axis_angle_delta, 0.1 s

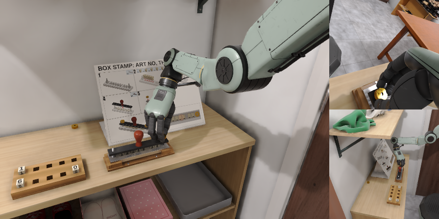R 545 247 66, 2 -1 -100, -84 55 -2, 17, tips 18 38 148, 31 75 149, 8 73 148, -14 50 70. Camera -139 291 508, 89 -6 -45, -6 -100 3

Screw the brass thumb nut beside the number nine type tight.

position: -0.1 0.0 0.1; rotation: 0.00 0.00 -1.00 17.5; gripper: 0.2; thumb: 0.4 1.5 -0.4; index: -0.1 -0.8 -0.3; middle: 0.0 -0.5 -0.3; ring: 0.0 0.1 -0.2
